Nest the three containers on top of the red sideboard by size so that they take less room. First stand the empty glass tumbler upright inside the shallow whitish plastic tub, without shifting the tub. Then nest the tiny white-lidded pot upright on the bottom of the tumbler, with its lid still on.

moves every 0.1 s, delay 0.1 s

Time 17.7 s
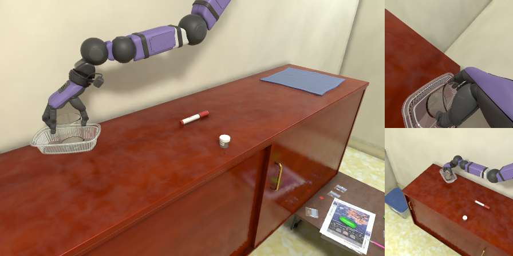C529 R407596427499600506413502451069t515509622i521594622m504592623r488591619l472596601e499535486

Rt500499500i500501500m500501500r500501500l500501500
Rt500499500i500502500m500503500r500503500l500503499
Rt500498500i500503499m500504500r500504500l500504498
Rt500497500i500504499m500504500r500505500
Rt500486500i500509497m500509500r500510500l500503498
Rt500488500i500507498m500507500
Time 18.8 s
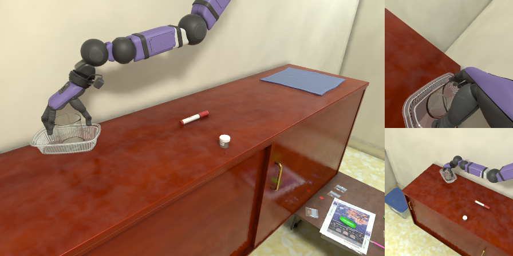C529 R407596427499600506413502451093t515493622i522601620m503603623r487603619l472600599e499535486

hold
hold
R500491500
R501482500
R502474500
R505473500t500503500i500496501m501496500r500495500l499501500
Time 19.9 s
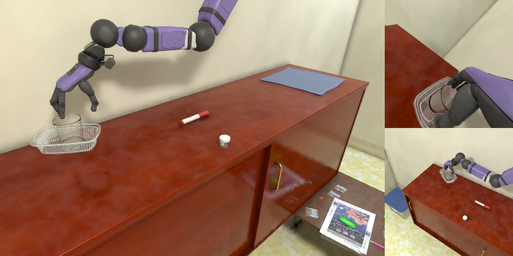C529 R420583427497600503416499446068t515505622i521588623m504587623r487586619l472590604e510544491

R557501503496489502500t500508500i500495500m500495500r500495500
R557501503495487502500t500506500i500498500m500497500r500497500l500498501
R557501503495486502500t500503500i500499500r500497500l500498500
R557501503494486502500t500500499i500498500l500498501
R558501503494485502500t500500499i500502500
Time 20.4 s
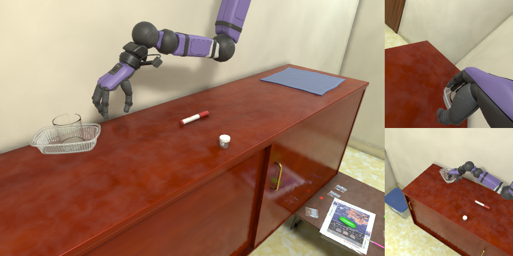C529 R449583428493600494430491429052t515514622i521581623m504580623r487581619l472583606e530555507

R557501503494484502500t500504499i500499500m500498500
R557501503493484501500t500501500m499500500
R557501502493484501500t500505500m500498500
R558502503493483502500t501513498i500493500m500496499
R558502502493483502500t500501500i500502500m500500499
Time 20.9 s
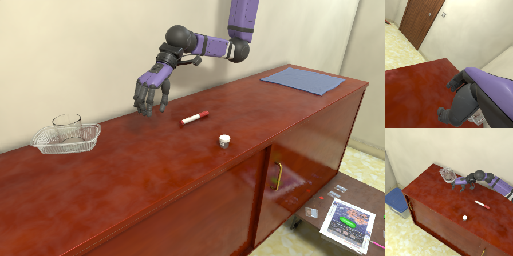C529 R478583429491598481452479414044t516519621i521579623m504578623r487581619l472582606e546559520

R557502503494484502500t499496501i500501500m500502500
R557501502494485502500
R557502502494485502500
R556504502494486501500t500498500
R554506502495488501500
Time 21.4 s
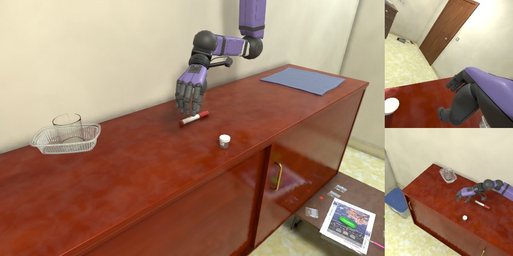C529 R507583430494595469477469408049t515516622i521580623m504580623r487581619l472582606e561558533

R549512503496490501500
R540517502497491501500
R526524501497493501500
R515527500497495501500
R507527501
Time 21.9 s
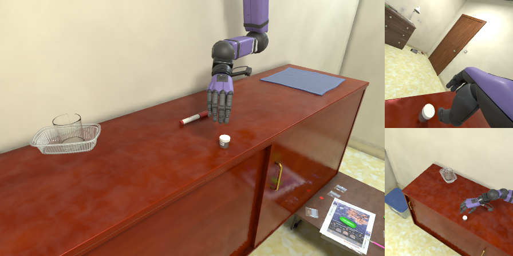C529 R525593430496593463491463407050t515515622i521580623m504580623r487581619l472582606e566555544

R502521500
R499511500500499500500
R499504500
R499500500500500500500
hold
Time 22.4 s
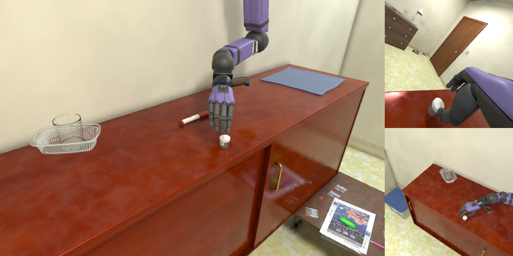C529 R525598430497593463492463408050t515515622i521580623m504580623r487581619l472582606e566555544

hold
R501505500
R501511500
R501515500
R500514500
R500512500
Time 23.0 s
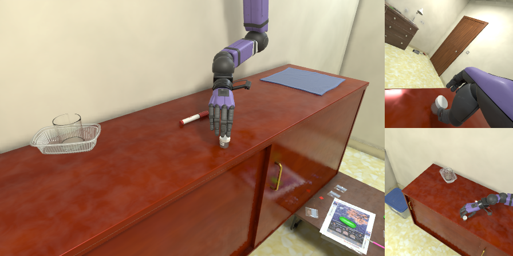C529 R525603430497593463492463408050t515515622i521580623m504580623r487581619l472582606e566555544

R500509500t500502500m500498500r500498500l500498500
R500505499i500499500
R500503500
R500502500
hold
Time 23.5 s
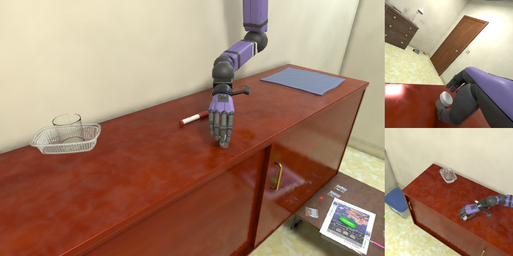C529 R525606430497593463492463408047t515517622i521579623m504578623r487579619l472580606e566555544

hold
Rt500501500i500503500m500499500r500496500l500497501
hold
Rt500503500i500496500m500495500r500495500l500496501
Rt500503500i500492500
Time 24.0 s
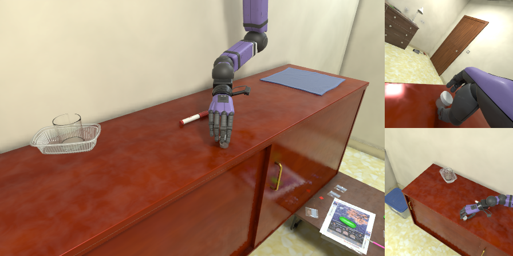C529 R525606430497593463492463408046t515518622i521581623m504577623r487575619l472577607e566555544

Rt500504500
Rt500505500i500502500m500498500
Rt500506499i500503500m500496500r500496500l500495500
Rt500505500i500491500m500495500r500495500l500494500
Rt500504500i500490500m500495500r500495500l500493500
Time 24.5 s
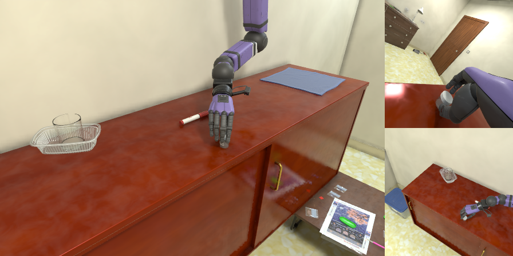C529 R525606430497593463492463408033t515525622i521576624m504570623r488570619l472572608e566555544

Rt500501500i500488499m500498500r500495500l500493500
Rr500493500l501493500
Rt500504499r500494500
hold
Rr500498500l500499500
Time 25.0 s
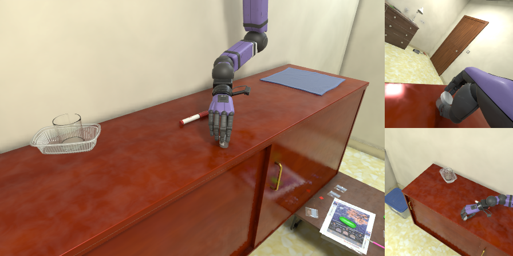C529 R525606430497593463492463408029t515524622i521567623m504569623r488562619l473563608e566555544

hold
hold
R500492500
R500482500
R500469500500502500500
R499460500500504500500
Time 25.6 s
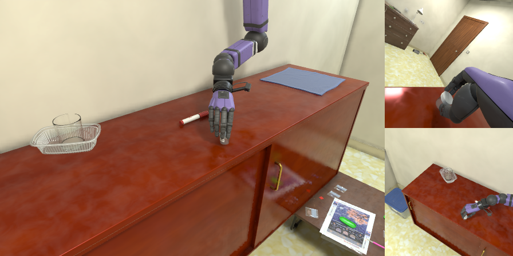C529 R525600430496593463491463408029t515524622i521567623m504569623r488561619l473563608e566555544

R494457500500505500500
R487460500500506500500
R476467499500507500500
R467474499500508500500
R456482498500510500500
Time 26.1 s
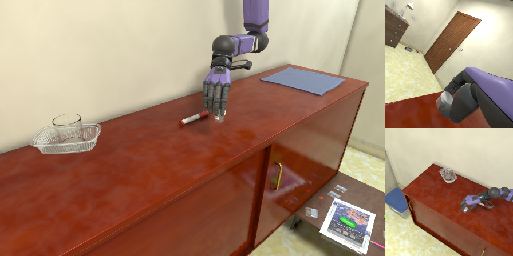C529 R517581430492593464481463409029t515524622i521567623m504569623r488561619l473563608e566555541

R449488498500511500500
R444494498500512500500
R443498497500513500500
R443500498500514500500
R444500498500514500500
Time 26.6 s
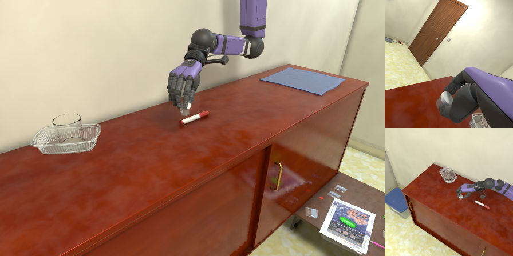C529 R489578429485593466462463415029t515524622i521567623m504569623r488561619l473563608e557558529

R443500498500514501500
R443500498500514501500
R444500498500515501500
R444500498500515500500
R444500497500514500500t502505499
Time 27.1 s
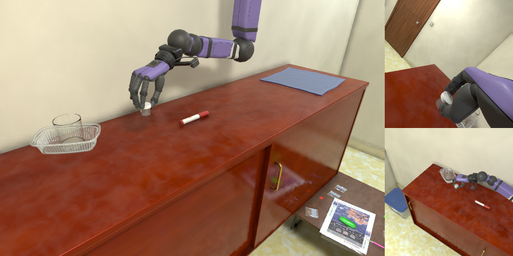C529 R460578429477593470442463427029t515524622i521567623m504569623r488561619l473563608e545559520

R443499498500514501500
R443499497500514501500
R444500497501513500500
R443499497501512500500
R444499498500511501500
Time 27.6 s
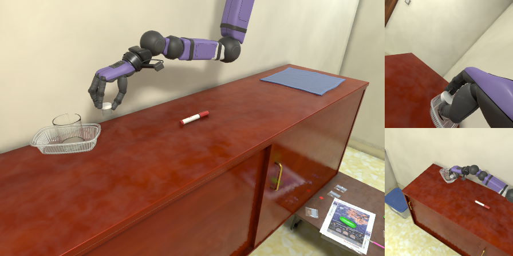C529 R431578428471593477427463442029t516524622i521567623m504569623r488561619l473563608e529555508

R446500498500510501500
R449500498500509501500
R455501498500507500500
R464503499500506500500
R477507499
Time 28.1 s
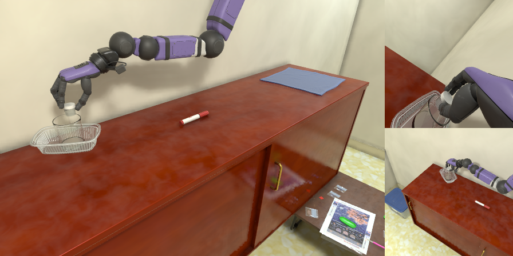C529 R406579428468593481420463453029t516524622i521567623m504569623r488561619l473563608e513548498

R488510499500502501500
R496508500
R499503500500501500500
hold
hold
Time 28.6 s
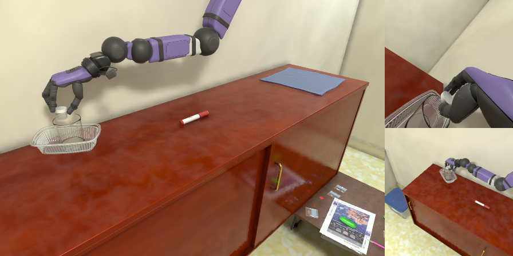C529 R403582428467593482419463455029t516524622i521567623m504569623r488561619l473563608e511547497

R499503500
R497507500
R497511500
R498513499
R499513499
